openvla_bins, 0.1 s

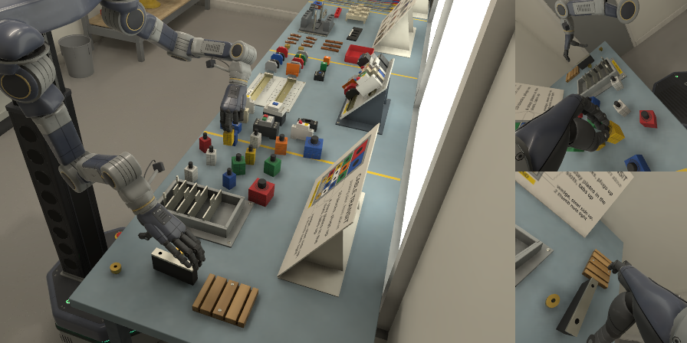R -210 195 1109, -9 82 57, 91 30 -29, 96, tips 15 -36 106, 21 130 107, 4 130 108, -12 131 105, -31 124 85. L -96 -151 1505, -4 77 63, 23 -61 76, 5, tips 15 -37 124, 24 -56 126, 6 -58 125, -10 -40 60, -21 -39 54. Base. Camera 960, 5 -77 -63

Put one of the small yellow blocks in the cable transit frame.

128 128 128 128 128 128 255 128 128 128 128 128 128 128 128 128 128 128 128 128 128 128 123 127 112 128 129 128 0 128 128 128 128 128 128 128 128 128 128 128 128 128 127 127 128 128 128
